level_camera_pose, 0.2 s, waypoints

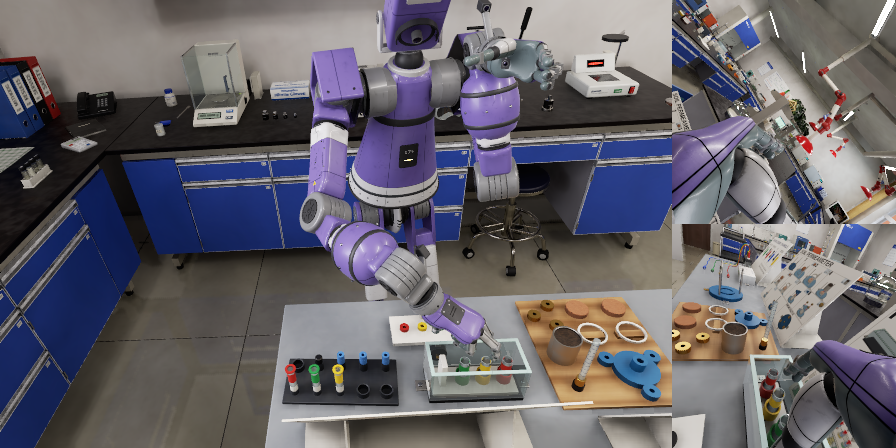R 208 700 569, 17 96 20, 84 -4 -55, 96, tips 15 -12 123, 23 106 124, 6 106 125, -10 40 66. L 251 202 687, -58 -7 -81, -81 4 58, 96, tips 15 12 123, 21 -106 124, 4 -106 125, -13 -107 122. Base. Camera 1670, -4 58 82, 100 7 0
R552675392517596520584496445096t500500500i500500500m500500500r500500500 L563551422442493419419504558096t500500500i500500500m500500500r500500500 B500500500

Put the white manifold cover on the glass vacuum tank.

R552671392517596520584496445086t500514501i500491501m500490500
